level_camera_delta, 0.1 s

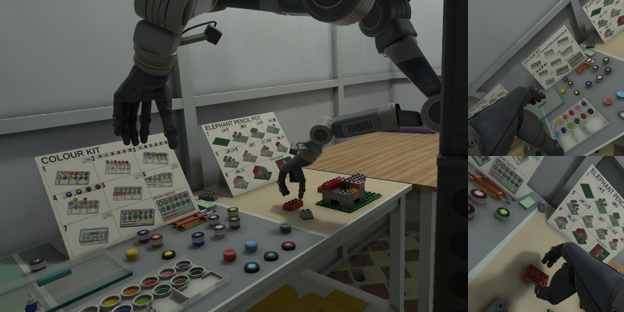R 158 371 1098, 0 100 0, -66 0 75, 44, tips 15 17 124, 24 76 125, 6 76 125, -10 40 66, -21 39 60. L -149 92 629, 0 100 0, 66 0 -75, 96, tips 15 12 123, 21 -106 124, 4 -106 125, -13 -107 122, -28 -104 102. Base. Camera 422, -2 21 98, 100 9 0

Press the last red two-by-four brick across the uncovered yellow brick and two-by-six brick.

R500513500500500500499t500500500r500500500l500500500 L500500500t500500500 B500500500
